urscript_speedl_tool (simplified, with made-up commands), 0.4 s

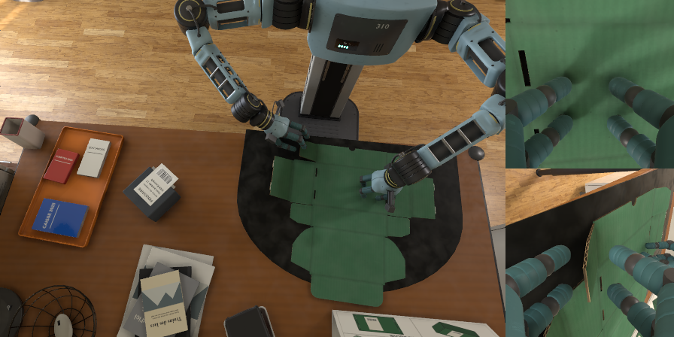R 134 934 430, 76 61 -23, 59 -79 -17, 30, tips 19 -23 131, 19 23 131, -19 23 131, -19 -23 131. L 356 956 271, -10 99 2, -98 -10 15, 29, tips 19 23 131, 19 -22 131, -19 -23 131, -19 23 131. Base. Camera 980, -2 94 34, 100 2 0

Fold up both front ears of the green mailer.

right: speedl(in_tool([0.013, 0.095, 0.036, -0.22, 0.00, 0.00]), a=5)
right: rq_move(186)
right: set_thumb([0.000, 0.000, 0.000])
right: set_index([0.000, 0.000, 0.000])
right: set_middle([0.000, 0.000, 0.000])
right: set_ring([0.000, 0.000, 0.000])
left: speedl(in_tool([0.002, 0.000, 0.001, 0.00, 0.00, 0.00]), a=5)
left: rq_move(187)
left: set_thumb([0.000, 0.000, 0.000])
left: set_index([0.000, 0.000, 0.000])
left: set_middle([0.000, 0.000, 0.000])
left: set_ring([0.000, 0.000, 0.000])
set_base([0.000, 0.000, 0.000])
